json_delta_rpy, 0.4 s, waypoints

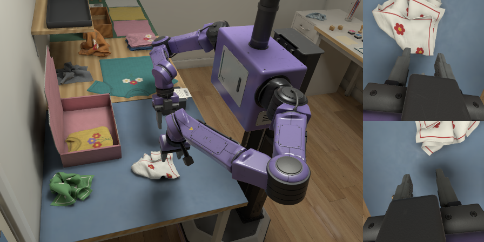R 353 -41 107, 1 30 -95, 100 -2 0, 43. L 386 135 118, -1 -30 -95, -100 2 0, 45. Base. Camera 631 825 896, -28 -71 -64, -95 31 7

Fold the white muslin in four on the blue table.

{"right": {"position": {"x": 0.1, "y": -2.4, "z": -0.1}}, "left": {"position": {"x": 1.6, "y": -6.6, "z": -3.0}, "rotation": {"roll": 0.9, "pitch": 2.3, "yaw": 9.7}}}
